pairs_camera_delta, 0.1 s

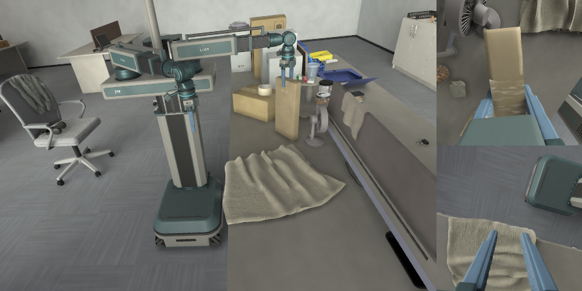R -109 -81 1133, 10 84 53, -13 -51 85, 37. L 381 -342 1454, 11 84 53, -88 33 -35, 40. Camera 848, -10 -84 -53

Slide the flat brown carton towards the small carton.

R: position x=+0 y=+0 z=+0 | L: position x=-11 y=-16 z=+28 rotation rx=-0.7 ry=-5.5 rz=-3.3 grip=-6
